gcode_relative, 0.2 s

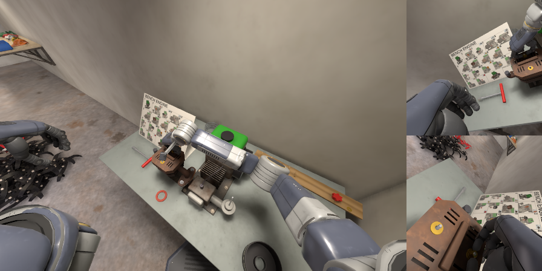R 496 181 185, 12 -8 -99, 50 86 -1, 5, tips 18 32 106, 19 60 108, 6 43 70, -10 40 62, -21 39 56. L 297 434 413, 0 -1 -100, -99 17 0, 35, tips 15 -22 124, 21 -72 126, 4 -72 125, -13 -73 121, -28 -74 110. Base. Head 5 47. Camera 113 8 723, 68 5 -73, 8 -100 0

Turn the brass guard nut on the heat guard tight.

T1 G91 G1 X-0.3 Y1.7 Z-0.3 A0.1 B0.0 C19.5 S0.0
T1 M100 (thumb) 0.2 2.8 0.6
T1 M100 (index) -0.5 -0.8 0.0
T1 M100 (middle) 0.0 0.0 2.5
T1 M100 (ring) 0.0 -0.1 2.0
T1 M100 (little) -0.2 0.0 1.4
T2 G91 G1 X-0.2 Y0.6 Z-0.2
